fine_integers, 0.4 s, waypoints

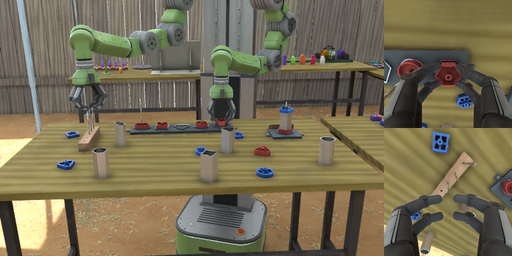R 600 -369 132, 4 3 -100, -86 52 -2, 18, tips 18 -17 131, 18 17 131, -18 17 131, -18 -17 130. L 310 58 41, 0 0 -100, -31 95 0, 28, tips 19 23 146, 18 -22 146, -18 -21 146, -18 23 146. Base. Camera 1731 385 478, -91 -29 -31, -30 95 -2
60008,-36895,13203,-15181,26914,22,1804,1811,-1703,13094,1842,1700,13112,-1842,1656,13075,-1842,-1711,13028,31012,5802,4083,-4995,31014,19,2846,1873,2291,14587,1842,-2155,14608,-1842,-2094,14607,-1842,2288,14602,0,0,0

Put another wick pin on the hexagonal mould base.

59984,-36964,9512,-15131,26725,111,1801,1810,-1697,13094,1842,1710,13105,-1842,1681,13089,-1842,-1642,13016,31018,5822,3135,-4956,30973,-10,1388,1818,48,13668,2042,945,13208,-1642,906,13207,-1642,-912,13202,-4,0,0
